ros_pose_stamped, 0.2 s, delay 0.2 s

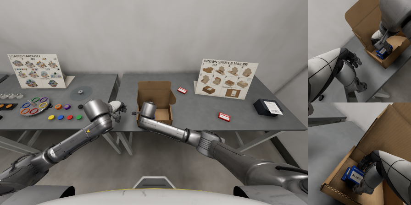R 584 48 48, 0 0 -100, 100 1 0, 61, tips 12 12 134, 25 90 136, 7 89 135, -11 90 131. L 502 204 152, 0 0 -100, -98 21 0, 61, tips 12 -12 134, 25 -89 136, 6 -89 135, -11 -90 131. Base. Head 0 50. Camera 132 2 722, 64 0 -77, 0 -100 0
right_pose: {position: {x: 0.5843, y: 0.0478, z: 0.0484}, orientation: {x: 0.703, y: 0.711, z: 0.001, w: 0.001}}
right_gripper: {position: 0.0614}
right_thumb: {thumb_x: 0.0122, thumb_y: 0.0118, thumb_z: 0.1342}
right_index: {index_x: 0.0254, index_y: 0.0896, index_z: 0.1357}
right_middle: {middle_x: 0.0068, middle_y: 0.0891, middle_z: 0.1350}
right_ring: {ring_x: -0.0108, ring_y: 0.0903, ring_z: 0.1315}
left_pose: {position: {x: 0.5022, y: 0.2040, z: 0.1525}, orientation: {x: -0.630, y: 0.776, z: -0.002, w: 0.001}}
left_gripper: {position: 0.0610}
left_thumb: {thumb_x: 0.0123, thumb_y: -0.0120, thumb_z: 0.1337}
left_index: {index_x: 0.0250, index_y: -0.0894, index_z: 0.1355}
left_middle: {middle_x: 0.0064, middle_y: -0.0891, middle_z: 0.1353}
left_ring: {ring_x: -0.0109, ring_y: -0.0899, ring_z: 0.1313}
base: {forward: 0.0000, left: 0.0000, turn_left: 0.000}
head: {pan: 0.000, tilt: 0.872}

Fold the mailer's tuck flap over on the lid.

right_pose: {position: {x: 0.5550, y: 0.0474, z: 0.1132}, orientation: {x: 0.703, y: 0.711, z: 0.001, w: 0.001}}
right_gripper: {position: 0.0616}
right_thumb: {thumb_x: 0.0124, thumb_y: 0.0119, thumb_z: 0.1342}
right_index: {index_x: 0.0245, index_y: 0.0895, index_z: 0.1357}
right_middle: {middle_x: 0.0068, middle_y: 0.0897, middle_z: 0.1350}
right_ring: {ring_x: -0.0108, ring_y: 0.0905, ring_z: 0.1315}
left_gripper: {position: 0.0616}
left_thumb: {thumb_x: 0.0124, thumb_y: -0.0118, thumb_z: 0.1338}
left_index: {index_x: 0.0250, index_y: -0.0891, index_z: 0.1355}
left_middle: {middle_x: 0.0064, middle_y: -0.0893, middle_z: 0.1353}
left_ring: {ring_x: -0.0109, ring_y: -0.0900, ring_z: 0.1314}
base: {forward: 0.0000, left: -0.0002, turn_left: 0.000}
